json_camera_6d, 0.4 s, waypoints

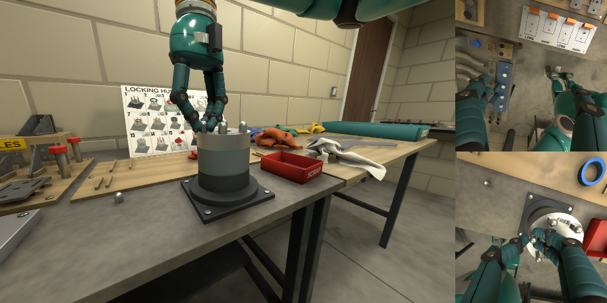R -46 -52 267, 0 97 26, 66 -20 73, 4, tips 0 -11 146, 12 11 147, -12 10 147. L -460 -193 -229, 0 97 26, 77 -17 62, 126, tips 0 75 145, 12 -74 147, -12 -74 147. Base. Head -40 15. Camera 1017, 0 -97 -26
{"right": {"position": [-0.046, -0.052, 0.267], "rotation": [-0.752, -0.169, 0.637, 0.659, -0.197, 0.726], "gripper": 0.004, "thumb": [0.000, -0.011, 0.146], "index": [0.012, 0.011, 0.147], "middle": [-0.012, 0.010, 0.147]}, "left": {"position": [-0.460, -0.193, -0.229], "rotation": [-0.643, -0.203, 0.739, 0.766, -0.166, 0.621], "gripper": 0.126, "thumb": [0.000, 0.075, 0.145], "index": [0.012, -0.074, 0.147], "middle": [-0.012, -0.074, 0.147]}, "base": [0.000, 0.000, 0.000], "head": [-0.698, 0.262]}

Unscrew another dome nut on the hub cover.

{"right": {"position": [-0.045, -0.052, 0.267], "rotation": [-0.828, -0.144, 0.543, 0.561, -0.217, 0.799], "gripper": 0.000, "thumb": [0.000, 0.002, 0.141], "index": [0.012, 0.003, 0.144], "middle": [-0.012, 0.001, 0.144]}, "left": {"position": [-0.460, -0.193, -0.229], "rotation": [-0.643, -0.202, 0.739, 0.766, -0.166, 0.621], "gripper": 0.126, "thumb": [0.000, 0.075, 0.145], "index": [0.012, -0.074, 0.147], "middle": [-0.012, -0.074, 0.147]}, "base": [0.000, 0.000, 0.000], "head": [-0.697, 0.262]}
